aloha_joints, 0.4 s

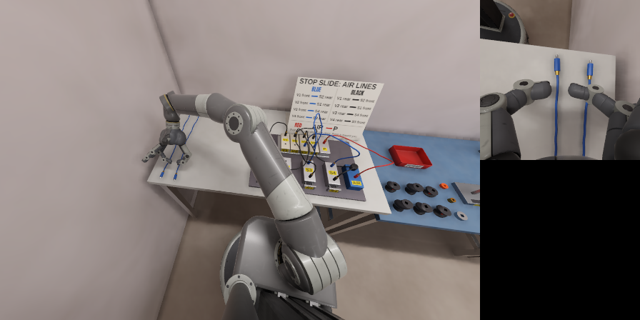R joints -36 64 38 57 -35 102 -69, 340 574 880, -58 0 -82, -12 99 8, 23, tips 0 -24 158, 30 125 157, 0 22 160, -30 124 157. Torso joints 689. Base. Head 13 57. Camera 8 172 1545, 53 12 -84, 22 -98 0
[-0.620, 1.119, 0.661, 0.989, -0.617, 1.784, -1.205, 0.15, 0.000, -0.024, 0.158, 0.030, 0.125, 0.157, 0.000, 0.022, 0.160, -0.030, 0.124, 0.157, 0.689, 0.000, 0.000, 0.000, 0.220, 0.997]

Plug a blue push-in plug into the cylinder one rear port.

[-0.629, 1.125, 0.667, 1.065, -0.598, 1.701, -1.177, 0.15, 0.000, -0.024, 0.158, 0.030, 0.125, 0.156, 0.000, 0.022, 0.160, -0.030, 0.124, 0.157, 0.689, 0.000, 0.000, 0.000, 0.219, 0.997]
